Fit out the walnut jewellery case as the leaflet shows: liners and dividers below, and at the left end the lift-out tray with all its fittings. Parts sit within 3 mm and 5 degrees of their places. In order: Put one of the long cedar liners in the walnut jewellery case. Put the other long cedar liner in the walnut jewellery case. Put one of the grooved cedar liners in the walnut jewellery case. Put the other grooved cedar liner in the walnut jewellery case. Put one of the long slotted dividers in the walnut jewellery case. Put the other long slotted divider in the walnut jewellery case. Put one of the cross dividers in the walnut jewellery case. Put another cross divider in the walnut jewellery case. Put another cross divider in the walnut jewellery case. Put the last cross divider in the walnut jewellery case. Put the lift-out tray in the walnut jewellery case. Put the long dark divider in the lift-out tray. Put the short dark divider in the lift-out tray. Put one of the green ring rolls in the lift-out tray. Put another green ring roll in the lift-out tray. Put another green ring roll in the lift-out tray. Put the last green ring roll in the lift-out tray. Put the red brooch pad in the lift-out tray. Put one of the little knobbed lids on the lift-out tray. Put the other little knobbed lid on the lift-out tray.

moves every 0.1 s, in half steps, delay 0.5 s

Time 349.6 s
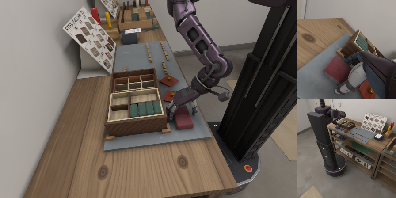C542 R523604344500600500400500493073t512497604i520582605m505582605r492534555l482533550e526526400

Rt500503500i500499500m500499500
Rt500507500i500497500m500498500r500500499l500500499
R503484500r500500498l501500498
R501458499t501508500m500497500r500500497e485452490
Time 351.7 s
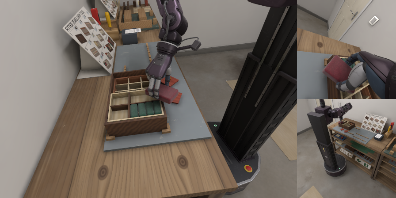C542 R504580352500600501444500417056t513505604i520574605m505575605r492534550l482534545e512493422

R489498502500482500500
R489498502499482501500
R486498505500474500500t499507500i500497500r500501499e500502497
R474498510500460500500
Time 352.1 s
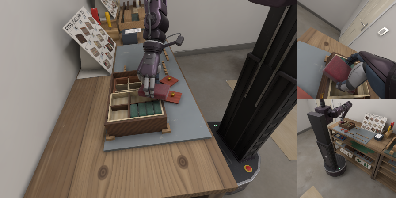C542 R498580354500600500467500406056t513505604i520574605m505575605r492534550l482534545e512487422

R468506519504452499500
R468516521506458500500e494552520
R483518511501472501500e495546513
hold
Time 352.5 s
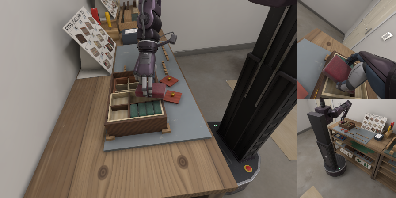C542 R496579355499600499479499402056t513505604i520574605m505575605r492534550l482534545e513485419

R501502499
hold
R503500497500500500500
hold
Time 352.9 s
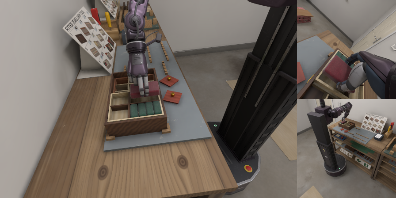C542 R490581358500600500506500400056t512505604i520574605m505575605r492535549l482534545e512491421

hold
hold
R503510500
R503524500500502500500e500530506
